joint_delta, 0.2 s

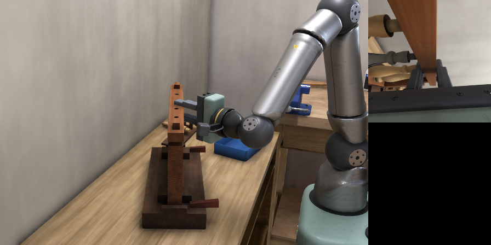R joints -27 9 28 129 -102 85 47, 460 207 229, 92 -39 0, 1 1 100, 21. Torso joints 247. Base. Camera 134 1178 568, 29 -89 -34, -95 -31 2

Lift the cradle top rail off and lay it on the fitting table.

R502494501498505493506479
